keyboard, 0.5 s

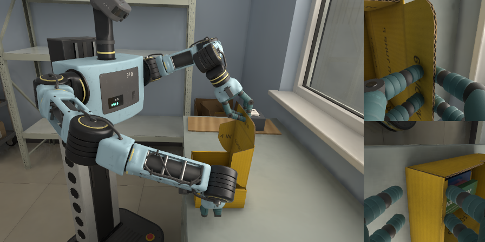R 97 491 591, 1 73 68, -2 -68 73, 45, tips 19 -31 131, 19 30 131, -19 30 131, -19 -31 131. L 211 281 744, 60 80 1, 80 -60 1, 0, tips 19 8 131, 19 -8 131, -19 -7 130, -19 10 130. Base. Camera 1331, 1 38 92, 100 -3 0

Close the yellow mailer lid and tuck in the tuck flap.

R> x15 L> a24 f28 l25 index 0 -2 1 middle 0 -2 1
